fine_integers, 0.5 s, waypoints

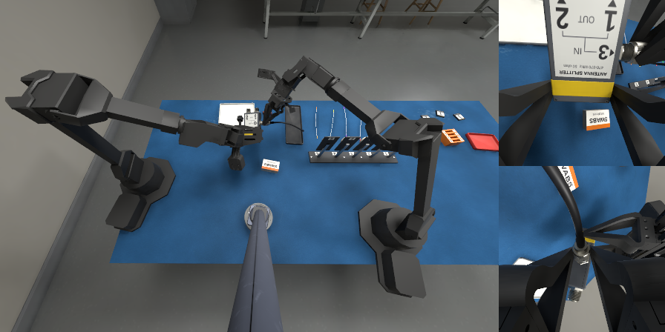R 313 37 179, -42 44 -80, -79 26 56, 19. L 277 79 134, 61 -32 -72, -7 -93 35, 60. Camera -99 12 647, 43 9 -90, 20 -98 0
31313,3670,17940,15712,-24022,-9525,1916,27661,7867,13380,26210,695,9149,5963

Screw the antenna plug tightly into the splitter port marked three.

30389,3711,18302,19634,-24745,-7021,1444,27620,7834,13392,26218,570,9179,5476
